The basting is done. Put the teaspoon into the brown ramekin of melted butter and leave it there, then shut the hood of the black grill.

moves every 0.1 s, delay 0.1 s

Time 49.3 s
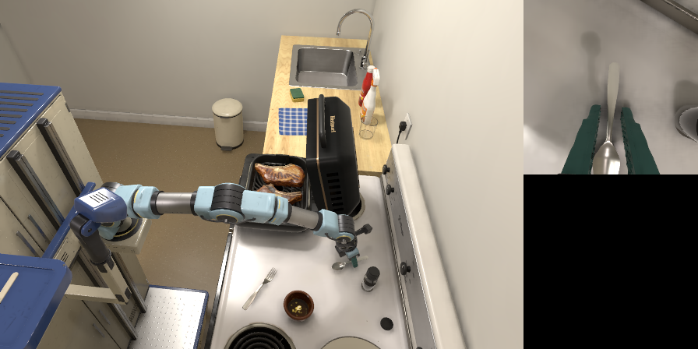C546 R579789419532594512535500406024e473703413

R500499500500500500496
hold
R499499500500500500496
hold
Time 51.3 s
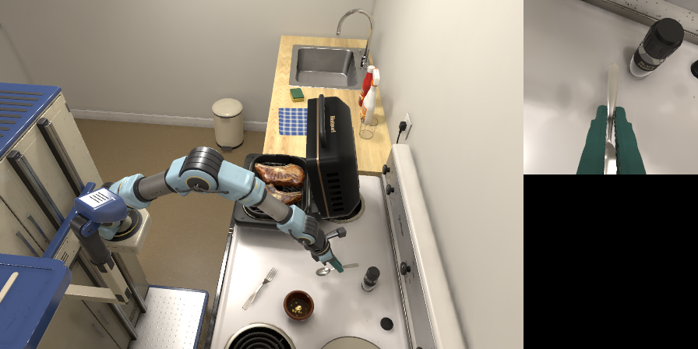C546 R561775402558581496508490401009e454664413

R472485482500512486500e477478485
R471484484500511485500e477481479
R470483487500510484500
R469482489501510485500
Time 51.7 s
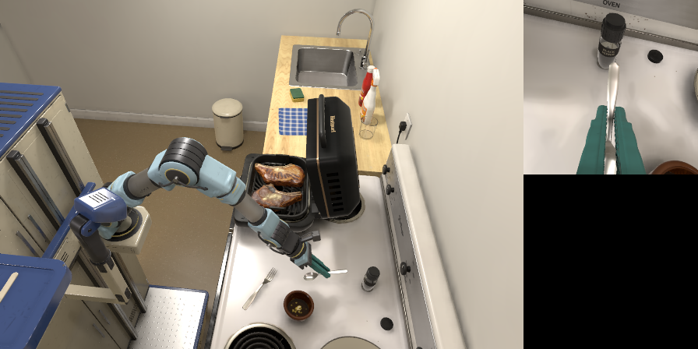C546 R549769394573566484488489401009e444656405

R468482490501510485500
R467481491501509484500
R467482492501507485500
R471484492501506487500e491494497
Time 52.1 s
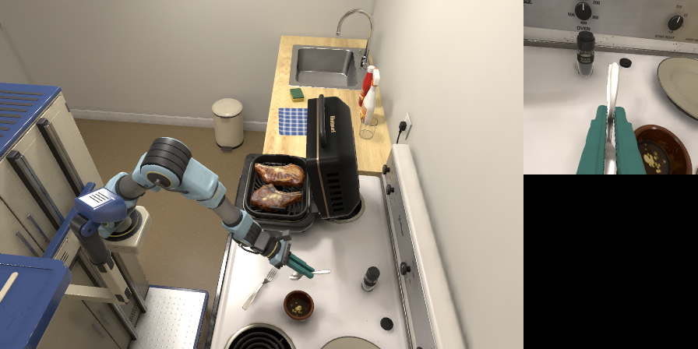C546 R534761390584548474472495404009e437651400

R478488493501505491500e495496501
R486492496501503494500e497497501
hold
hold
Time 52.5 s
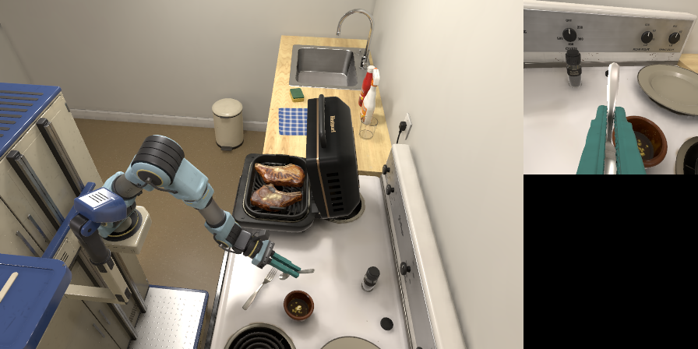C546 R526756388587538469467501406009e435650401

R500500499
hold
R502500496
R506500490
